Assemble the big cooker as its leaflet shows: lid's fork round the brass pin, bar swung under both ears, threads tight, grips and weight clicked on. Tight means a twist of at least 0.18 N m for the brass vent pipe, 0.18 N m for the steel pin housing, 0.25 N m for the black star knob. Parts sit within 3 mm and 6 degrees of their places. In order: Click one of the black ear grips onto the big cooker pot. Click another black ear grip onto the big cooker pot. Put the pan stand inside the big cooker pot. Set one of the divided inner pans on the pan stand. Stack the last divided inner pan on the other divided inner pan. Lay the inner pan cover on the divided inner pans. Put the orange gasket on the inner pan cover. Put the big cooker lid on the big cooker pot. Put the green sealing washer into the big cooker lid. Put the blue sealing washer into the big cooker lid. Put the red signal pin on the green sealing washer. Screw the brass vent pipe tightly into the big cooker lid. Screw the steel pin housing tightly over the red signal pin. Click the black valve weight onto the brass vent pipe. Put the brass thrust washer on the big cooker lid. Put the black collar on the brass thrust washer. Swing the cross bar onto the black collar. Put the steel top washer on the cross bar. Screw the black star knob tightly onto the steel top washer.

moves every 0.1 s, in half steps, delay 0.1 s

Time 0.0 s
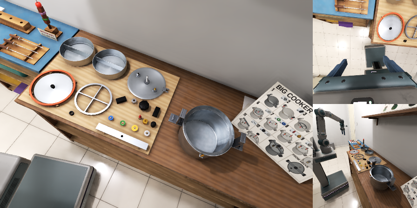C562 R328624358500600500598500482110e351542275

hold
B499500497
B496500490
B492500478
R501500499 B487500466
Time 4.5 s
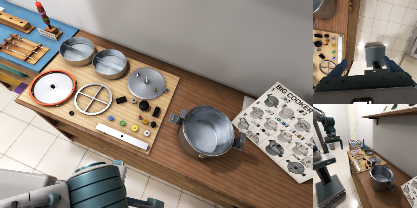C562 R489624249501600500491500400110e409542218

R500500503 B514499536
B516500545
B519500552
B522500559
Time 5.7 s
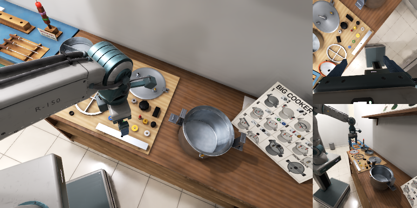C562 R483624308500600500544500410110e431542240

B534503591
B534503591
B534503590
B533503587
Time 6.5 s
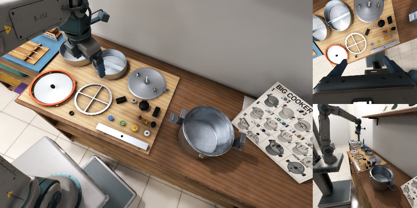C562 R452624350500600500581500441110e438542266

B525503562
B522502556
B520502548
R503500500 B517502542
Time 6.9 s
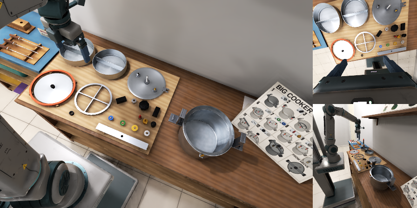C562 R436624361500600500590500456110e437542276

B514502535
B511501527
B508501519
B505501511
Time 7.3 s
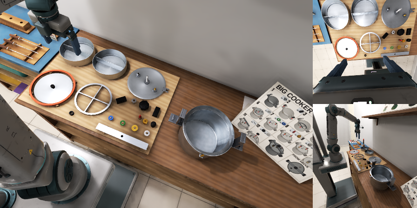C562 R429624366500600500593500464110e436542281

R501498499
hold
hold
hold
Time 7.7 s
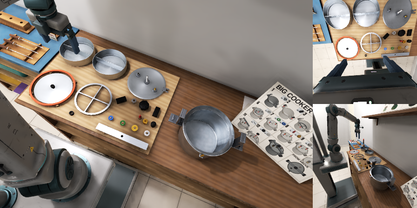C562 R428624366500600501593500464110e437542281

R517498495500504500500 B500500500
R537500491500510500488
R565520485500528500500
R580546482500544500492
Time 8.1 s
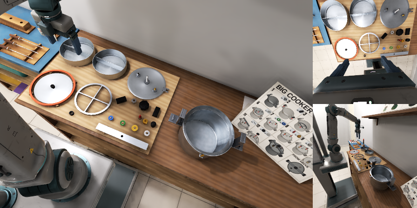C562 R436625365500600501590500456098e438542280

R587562481500548500500
R589566479500544500492
R589568479500542500500
R589568479500542500492
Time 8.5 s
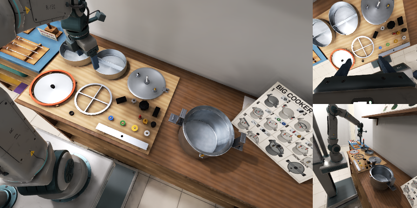C562 R454639361500600500570500429082e440542282

R586568479500542500500
R586568479499542499496
R587568481499542499500
R587568481500542500500
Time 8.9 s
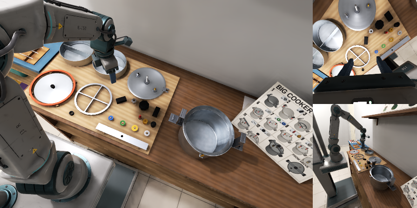C562 R473653357500600500545500411070e444545290

R589568479500542500500
R589566479501542499500
R587566481501542499500
R587566481500542500500
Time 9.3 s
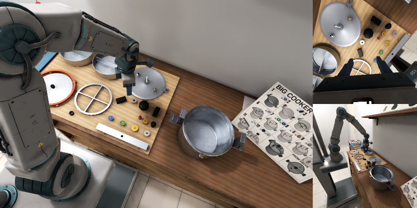C562 R491668352500600500516500401070e451550300

R587568481500540500500
R587568481499540499500
R586566479500542497500
R583564482501544499500
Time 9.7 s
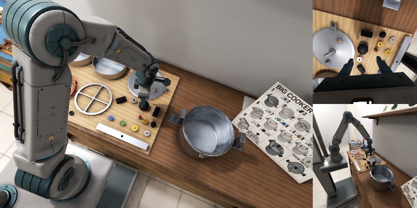C562 R510682348500600500486500401070e462558312

R572560484500538500500
R557552486500530500500
R536542492501516499500
R520530495501506499500
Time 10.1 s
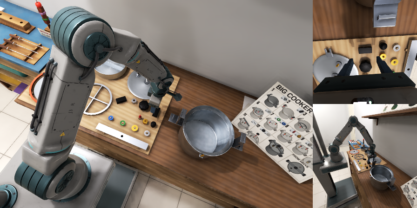C562 R522693345500600500464500407070e473567318

R509516498
hold
hold
hold
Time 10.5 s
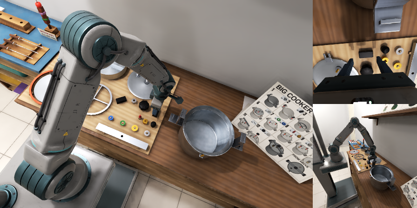C562 R523695345500600500464500407070e474568319

hold
hold
R500500500
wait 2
R502514496
R503532492
R502546493
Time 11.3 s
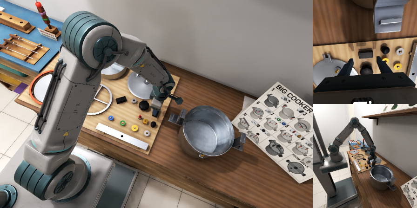C562 R524698344500600500464500407070e476570320

R502550496
R501540499
R500526500
R500512500
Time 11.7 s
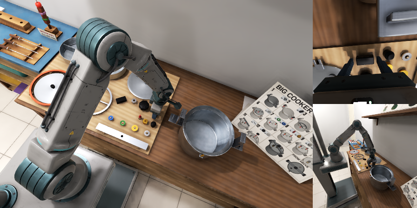C562 R524707344500600500464500407070e480575322

hold
hold
R500500500500500500460
R500500500500500500460
R500500500500500500460
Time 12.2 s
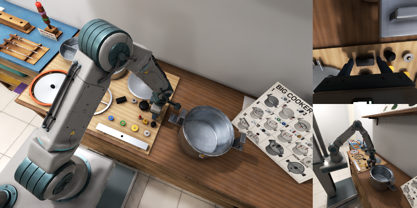C562 R524707344500600500464500407053e480575322

R500500500500500500490
R500500500500500500490
R500498500500500500490
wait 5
R500476500
R501452499
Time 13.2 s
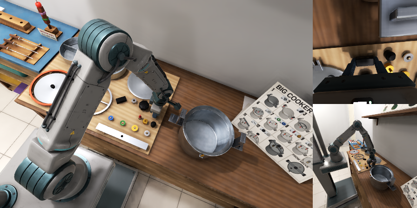C562 R524706344500600500464500407053e479574322

R503428495
R509418489
R524412476
R537412464
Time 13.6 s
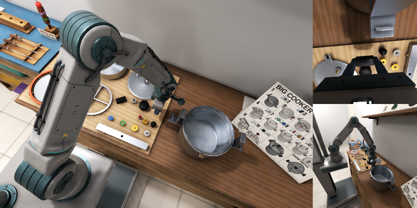C562 R526689341500600500464500407053e473565315

R546412456
R549416453
R546426456
R540440461
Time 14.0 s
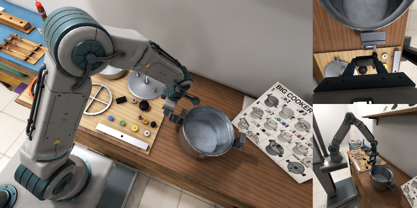C562 R536672332500600500464500407053e472558305

R530462473
R517486482
R507498493
R503500497
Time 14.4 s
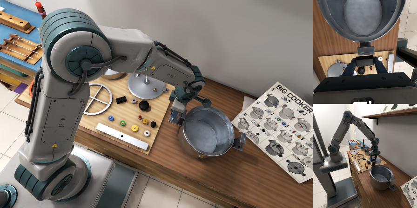C562 R541667328500600500464500407053e473557303

hold
hold
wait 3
R500520497
R500542494
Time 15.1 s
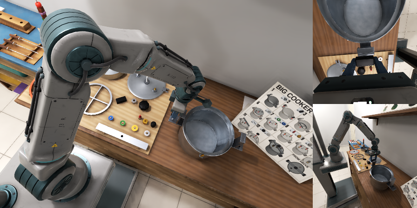C562 R541668328500600500464500407053e474557303

R500552494
R500548494
R499536496
R499524499
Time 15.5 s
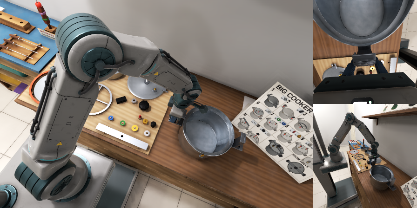C562 R541678326500600500464500407053e478561306

R500510500
hold
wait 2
R503502500
hold
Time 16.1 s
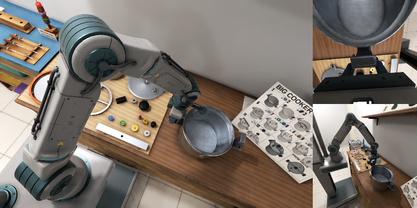C562 R541679326500600500464500407053e478561306

hold
R501498499
R501498499
hold
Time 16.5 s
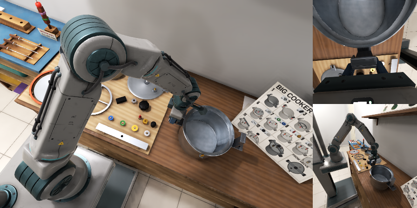C562 R541679326500600500464500407053e479561306

hold
R501508499
R500516500
R500518500
R500514500
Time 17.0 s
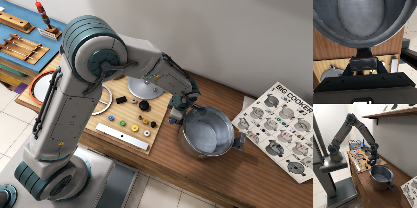C562 R541681326500600500464500407053e479562307

hold
hold
R503506500
R503502500
R503500500
R503498500
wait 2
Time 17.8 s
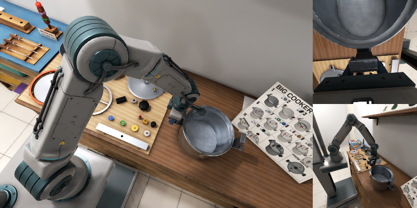C562 R541681326500600500464500407053e479562307

R503498500500500500514
R503498500500500500513
hold
hold
hold
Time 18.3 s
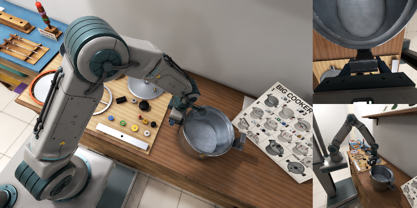C562 R541681326500600500464500407066e480562307

hold
R494476503
R487454506500498500500
R472452514501482501500
R456470520500462503500
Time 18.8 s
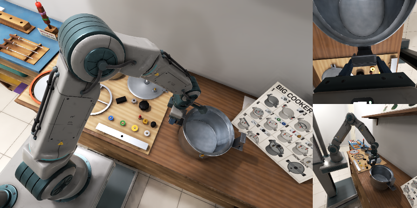C562 R539675327500600500466500406066e475558304

R445490528498442504500
R437504532498428504503
R433516536500422506500
R429524537498422507496
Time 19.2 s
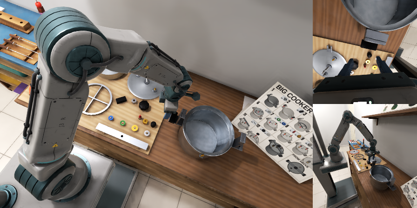C562 R528673333498600499509499400069e471556302

R424526538498422507500
R421528538498422504500
R424526538498422504500
R424528538497422505500
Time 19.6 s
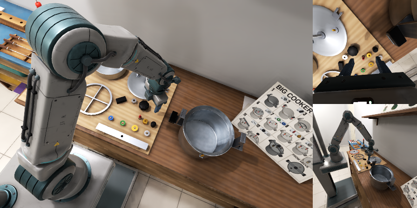C562 R511679341496600495562499422065e469556305

R427528539496422504500
R426528537496422501500
R426526537496422501500
R429526537496422501500
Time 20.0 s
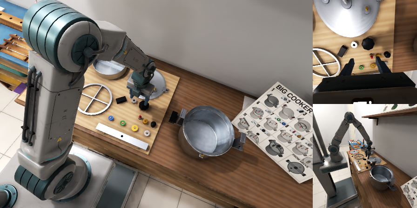C562 R496685349498599490595499468065e465558310

R436526536496422501500
R440524532496426501500
R449524527496438501500
R459524523497452500500
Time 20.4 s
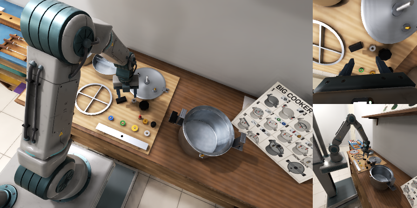C562 R482690356504599486597499523065e462561316

R469522517499474501500
R480520510
R491512505500500500500
hold
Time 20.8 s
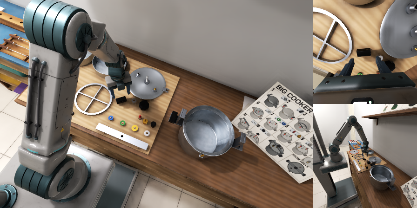C562 R476695360506599486592500539065e460564320

hold
R501500499
hold
hold
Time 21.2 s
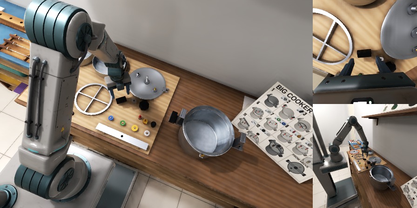C562 R476695360506599486592500539065e460564320

hold
R500516497
R499532496
R499546496500498500500
R500548497
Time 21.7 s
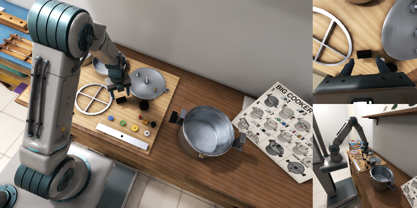C562 R476699359506599486592500539065e461567323

R500540500
R499526501
R500512500
R500504500
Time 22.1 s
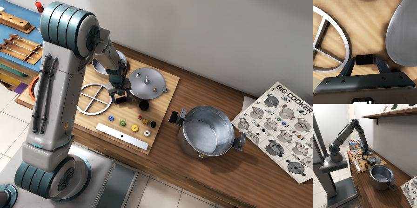C562 R476707359506599486592500539065e462571327

hold
R500500500500500500460
R500500500500500500460
R500500500500500500460
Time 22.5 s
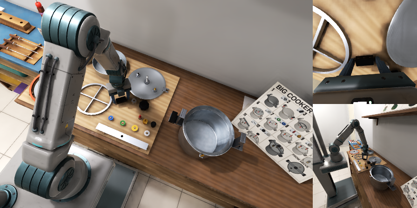C562 R476707359506599486592500539053e462571327

R500498500500500500490
R500498500500500500490
R500500500500500500490
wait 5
R501474499
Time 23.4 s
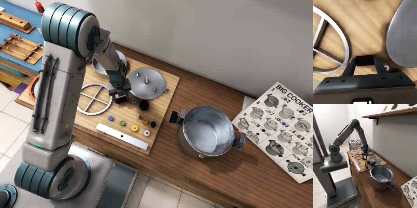C562 R476707359506599486592500539053e462571328

R501448499
R499424499
R497414500
R500408500
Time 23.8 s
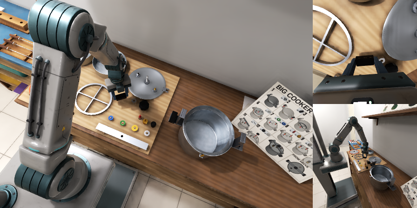C562 R476693359506599486592500539053e460562318

R503406500
R503406500
R504408499
R516412491
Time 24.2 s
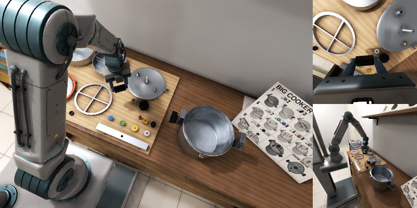C562 R477673359506599486592500539053e457553306

R532418485
R559434473500492500500
R583452463500484500500
R597474458500480500500
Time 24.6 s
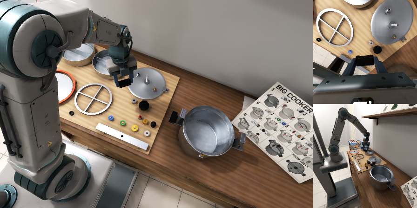C562 R488659354507599487590500545053e457548296

R602488454500482500500
R602496454500484500500
R603496453500484500500
R603498453499482499500
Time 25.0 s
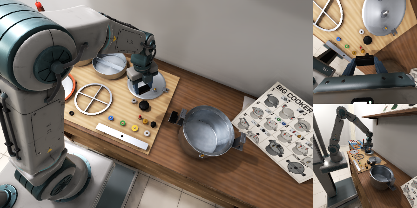C562 R509657344508599488583500556053e463549292

R603496456499482499500
R602496454500484500500
R603496453501484499500
R603498453501484499500
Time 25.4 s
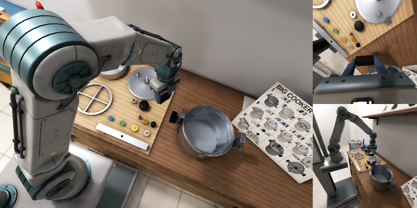C562 R531656335510599489576500566053e472551290

R603498456500484500500
R603496456500482500500
R603496453500482500500
R603496453500484497500
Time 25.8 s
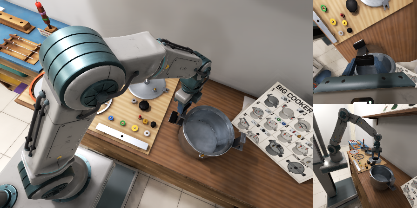C562 R553656325511599490566500575053e482555288

R602496454500484497500
R603496456500484500500
R603496453500484500500
R603498453501484499500
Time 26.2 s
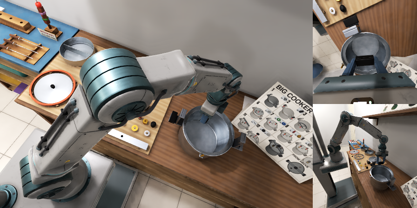C562 R575655315512599491557500582053e495562285

R602496454501482499500
R603496456500482500500
R603498456499484499500
R603500456500482497500
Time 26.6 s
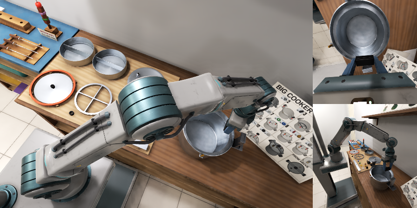C562 R597654306513599493547500588053e509574281

R597502458501482499500
R584514462501486499500
R567524470500490500500
R541526482
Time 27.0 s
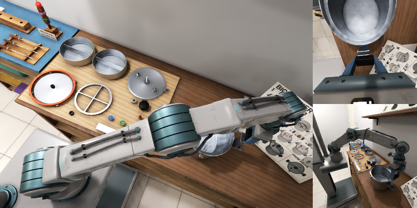C562 R614657298513599495537500593053e522591278

R517524495
R504514499500500497500
R500506500
hold
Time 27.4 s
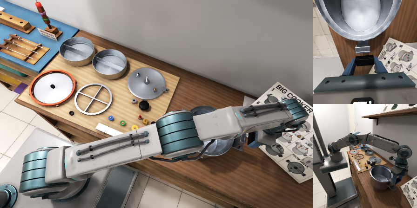C562 R617660297514599495536500593053e523594278

hold
hold
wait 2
R499518499
R499540499
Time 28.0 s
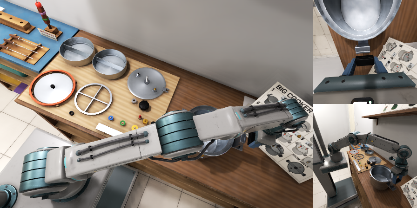C562 R617662297514599495536500593053e523594278

R499558499
R499564499
R497558497
R497548497
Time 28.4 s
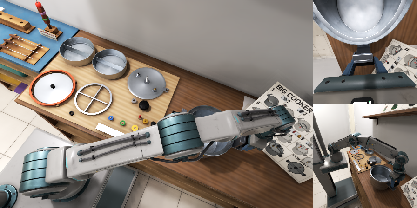C562 R616674296514599495536500593053e525597278

R499534499
R499522501
R500508500
hold
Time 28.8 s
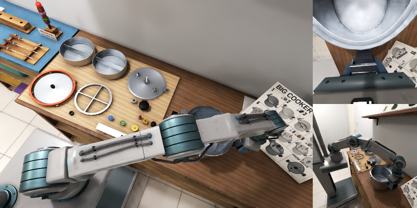C562 R616680296514599495536500593053e526598278

hold
R500506500
R499512501
R499514501
R499510501
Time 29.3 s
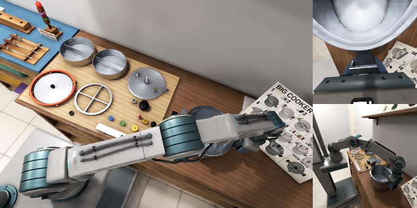C562 R616681296515599495536500593053e526599278

R499510501
R499510501
hold
hold
R499506501
R499504501
R499500501
R499498501
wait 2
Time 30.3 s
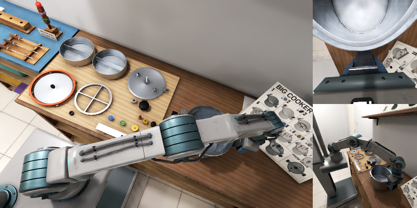C562 R616681296515599495536500593053e526599278

R499498501501500501514
R499498501501500501513
hold
hold
hold
